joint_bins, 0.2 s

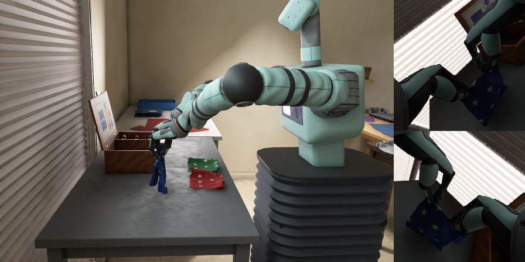R joints 74 49 -69 110 55 -71 99, 551 -49 153, 13 22 -97, 97 19 17, 0, tips 13 30 105, 18 41 105, 4 43 104. L joints 97 48 -97 108 51 -58 117, 552 24 153, 12 -23 -97, -97 19 -17, 0, tips 14 -30 105, 19 -42 105, 4 -43 105. Torso joints 217. Base. Camera 520 1014 478, -9 -97 -24, -100 8 3

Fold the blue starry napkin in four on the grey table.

131 118 127 131 130 113 141 0 128 128 128 128 128 128 128 128 128 126 143 127 144 124 128 129 0 128 128 128 128 128 128 128 128 128 129 128 128 128
